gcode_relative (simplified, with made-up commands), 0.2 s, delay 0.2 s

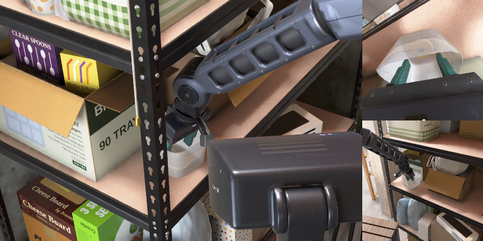R 340 521 46, 17 28 -94, -86 51 0, 63. Camera -673 184 920, 76 24 -60, 28 -96 -3

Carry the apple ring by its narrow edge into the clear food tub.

G91 G1 X-0.7 Y-1.0 Z22.4 A4.8 B-2.6 C1.5 S62.9
